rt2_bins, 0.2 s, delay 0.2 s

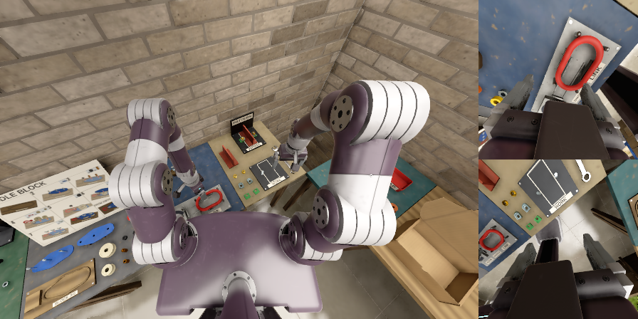R 356 -210 286, 0 0 -100, 0 -100 0, 94. L 314 202 113, -1 -1 -100, -75 -66 1, 94. Base. Camera 11 -2 885, 53 -1 -85, -2 -100 0

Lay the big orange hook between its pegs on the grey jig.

0 128 128 128 128 128 128 0 144 159 132 127 129 168 0 128 128 128
